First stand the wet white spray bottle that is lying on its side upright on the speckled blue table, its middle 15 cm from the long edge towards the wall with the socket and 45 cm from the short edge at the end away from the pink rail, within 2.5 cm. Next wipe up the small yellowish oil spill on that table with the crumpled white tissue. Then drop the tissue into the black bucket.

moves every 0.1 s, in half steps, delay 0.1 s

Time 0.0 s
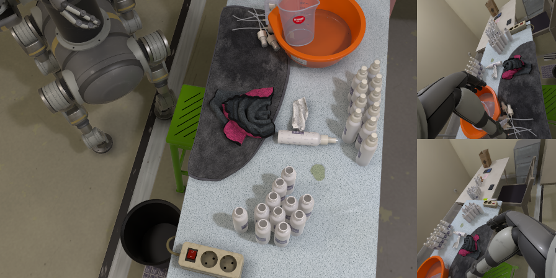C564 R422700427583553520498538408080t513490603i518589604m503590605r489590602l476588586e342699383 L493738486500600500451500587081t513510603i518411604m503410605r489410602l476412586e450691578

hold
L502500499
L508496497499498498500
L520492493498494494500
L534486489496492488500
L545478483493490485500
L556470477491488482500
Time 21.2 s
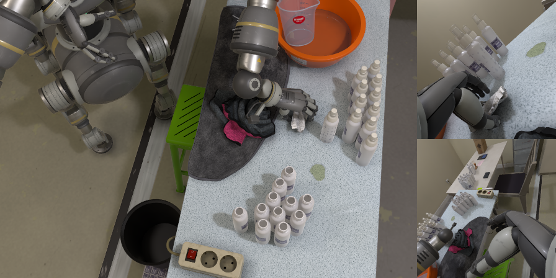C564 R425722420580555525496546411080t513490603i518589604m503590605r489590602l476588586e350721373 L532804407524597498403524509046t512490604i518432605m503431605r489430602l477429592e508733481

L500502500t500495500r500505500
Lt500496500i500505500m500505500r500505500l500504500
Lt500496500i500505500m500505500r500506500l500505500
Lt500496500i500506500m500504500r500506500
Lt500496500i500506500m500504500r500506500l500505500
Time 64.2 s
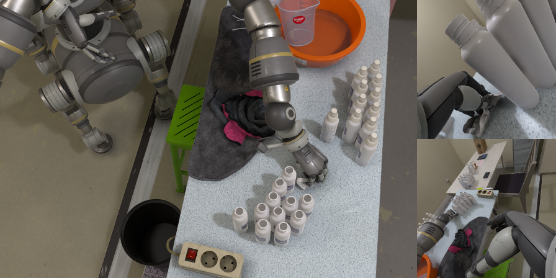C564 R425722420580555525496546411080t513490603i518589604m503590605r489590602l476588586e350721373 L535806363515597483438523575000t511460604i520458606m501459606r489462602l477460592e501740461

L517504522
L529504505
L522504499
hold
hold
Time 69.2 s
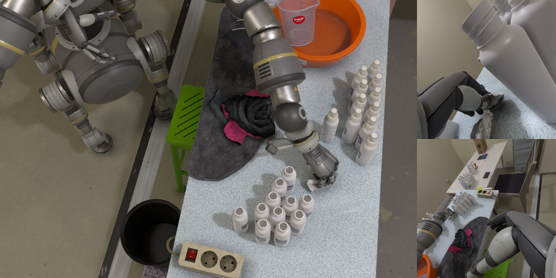C564 R425722420580555525496546411080t513490603i518589604m503590605r489590602l476588586e350721373 L543803361515598483438522576000t511460604i520458605m502459606r489462602l477460592e499741457

L523480510
L515488506
hold
hold
hold
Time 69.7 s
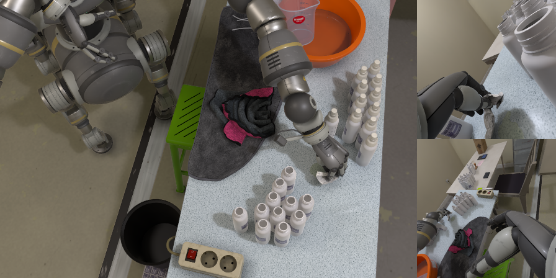C564 R425722420580555525496546411080t513490603i518589604m503590605r489590602l476588586e350721373 L547797363515597483438522575000t511460604i520458605m502459606r489462602l477460592e500739459

hold
hold
L492508506
L483516511
L477520515
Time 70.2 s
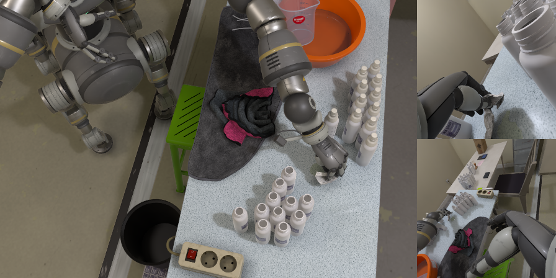C564 R425722420580555525496546411080t513490603i518589604m503590605r489590602l476588586e350721373 L547798363515598483438522576000t511460604i520458605m502459606r489462602l477460592e500739460

L472522516
L476522518
L478520517
L479516519
L482514519
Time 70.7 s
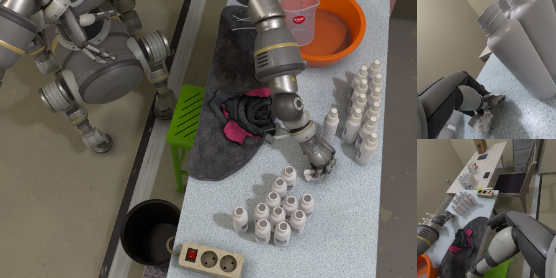C564 R425722420580555525496546411080t513490603i518589604m503590605r489590602l476588586e350721373 L540804367515597483438522575000t511460604i520458605m502459606r489462602l477460592e503738465

L485512517
L490510513
L513506510
L536506508
L540506492
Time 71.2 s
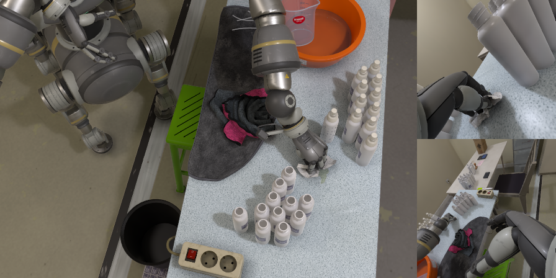C564 R425722420580555525496546411080t513490603i518589604m503590605r489590602l476588586e350721373 L538806371515597483438523575000t511460604i520458605m502459606r489462602l477460592e505738469

L526508472
L501508459
L477508460
L460506475
L455506494
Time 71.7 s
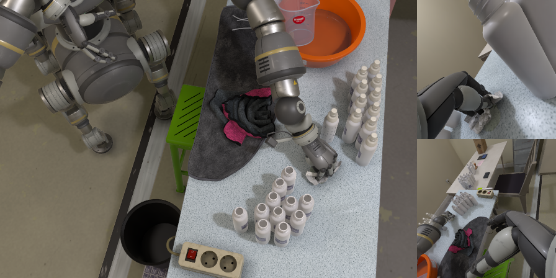C564 R425722420580555525496546411080t513490603i518589604m503590605r489590602l476588586e350721373 L541806365515597483438522575000t511460604i520458606m502459606r489462602l477460592e501740461

L466506518
L485506537
L514506542
L535506536
L544508514
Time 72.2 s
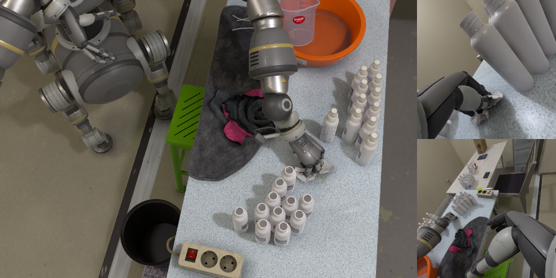C564 R425722420580555525496546411080t513490603i518589604m503590605r489590602l476588586e350721373 L536806370515597483438523575000t511460604i520458605m502459606r489462602l477460592e504737467

L543508490
L524508469
L501508459
L475508461
L458508475
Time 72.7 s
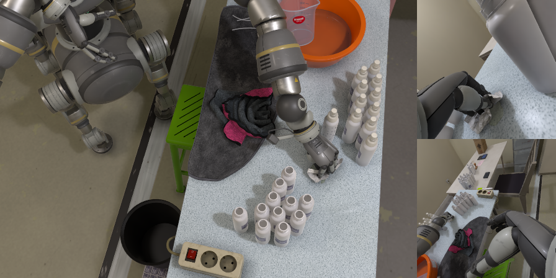C564 R425722420580555525496546411080t513490603i518589604m503590605r489590602l476588586e350721373 L543806368515597483438522575000t511460604i520458605m502459606r489462602l477460592e502739462

L456506499e506502508
L466506521e515496529
L491506537
L514506542
L536506530
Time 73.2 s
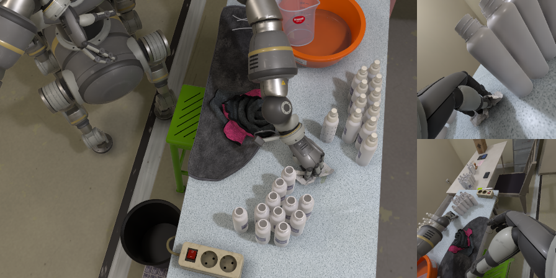C564 R425722420580555525496546411080t513490603i518589604m503590605r489590602l476588586e350721373 L535806368515597483438523575000t511460604i520458606m501459606r489462602l477460592e503738465

L545506513
L539508488
L524508469
L497508460
L475508461e486516468
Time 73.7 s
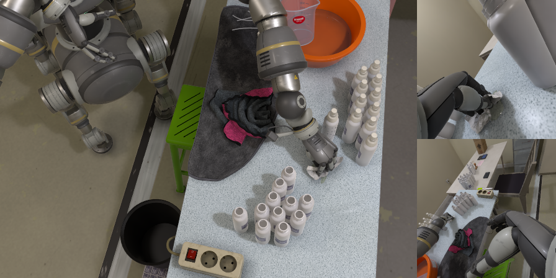C564 R425722420580555525496546411080t513490603i518589604m503590605r489590602l476588586e350721373 L543806369515597483438522575000t511460604i520458605m502459606r489462602l477460592e503739464

L459508476e497514492
L456506499e507504512
L470506523
L490506540
L517506542
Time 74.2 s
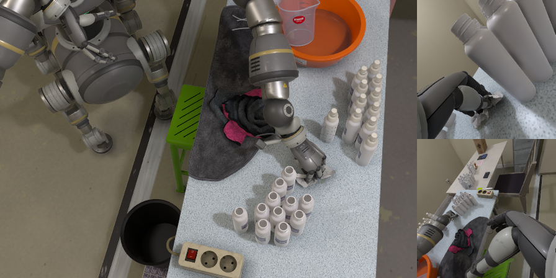C564 R425722420580555525496546411080t513490603i518589604m503590605r489590602l476588586e350721373 L535806365515597483438523575000t511460604i520458606m501459606r489462602l477460592e503740464

L537508532
L545508509
L540508487
L518508468
L500508460
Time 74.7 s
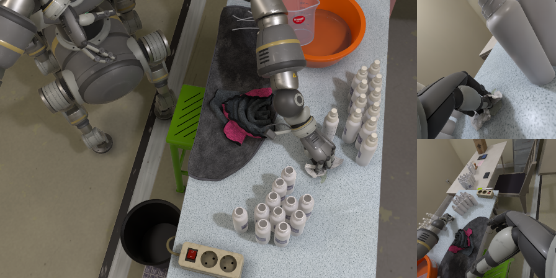C564 R425722420580555525496546411080t513490603i518589604m503590605r489590602l476588586e350721373 L543806371515597483438522575000t511460604i520458605m502459606r489462602l477460592e504740467

L494508469
hold
hold
hold
L477508490
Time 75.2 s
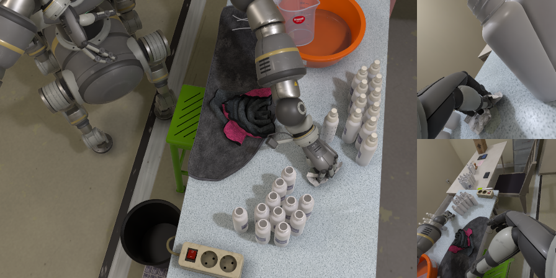C564 R425722420580555525496546411080t513490603i518589604m503590605r489590602l476588586e350721373 L543806365515597483438522575000t511460604i520458605m502459606r489462602l477460592e501741461

L457506487
L457506503
L471506525
L495506539
L517506542
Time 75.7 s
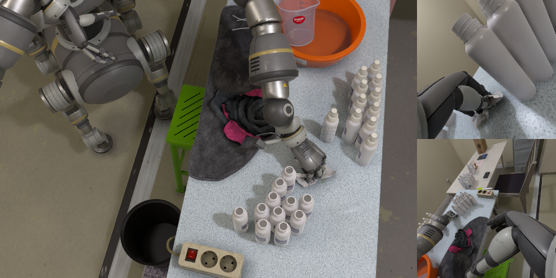C564 R425722420580555525496546411080t513490603i518589604m503590605r489590602l476588586e350721373 L535806366515597483438523575000t511460604i520458606m501459606r489462602l477460592e503739464

L538506529
L545506509
L536506485
L520508467
L494508459
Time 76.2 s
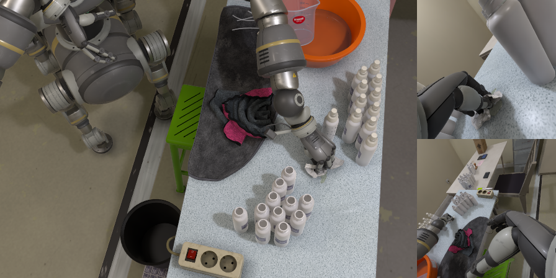C564 R425722420580555525496546411080t513490603i518589604m503590605r489590602l476588586e350721373 L542806371515597483438522575000t511460604i520458605m502459606r489462602l477460592e504739467

L471508462
L457506480
L456506501
L474506525
L495506539
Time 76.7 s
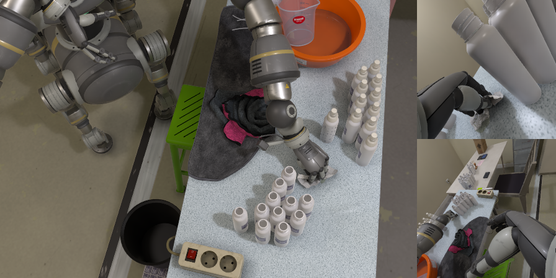C564 R425722420580555525496546411080t513490603i518589604m503590605r489590602l476588586e350721373 L536806365515597483438522575000t511460604i520458605m501459606r489462602l477460592e501739462

L520506540
L539506531
L543508507
L538508484
L516508465
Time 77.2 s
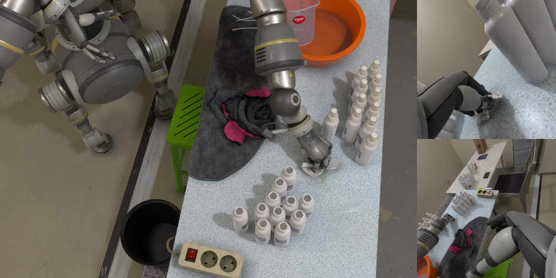C564 R425722420580555525496546411080t513490603i518589604m503590605r489590602l476588586e350721373 L540806372515597483438523575000t511460604i520458605m502459606r489462602l477460592e504738468

L493508458
L470508465
L457508480e496508495
L458508504e511510521
L472506526e519504538
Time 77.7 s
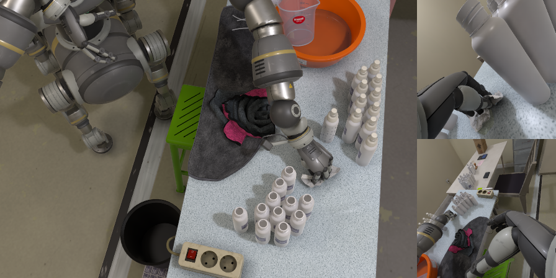C564 R425722420580555525496546411080t513490603i518589604m503590605r489590602l476588586e350721373 L538806364515597483438522575000t511460604i520458605m501459606r489462602l477460592e501740461

L498506540
L522506541
L539506528
L545506506
L534506482
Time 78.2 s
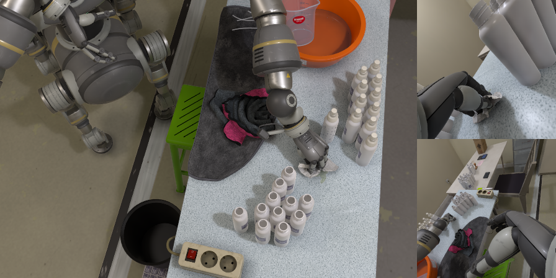C564 R425722420580555525496546411080t513490603i518589604m503590605r489590602l476588586e350721373 L539806372515597483438523575000t511460604i520458605m501459606r489462602l477460592e505740469

L516506465
L491506459
L469508463
L458506484
L458506507
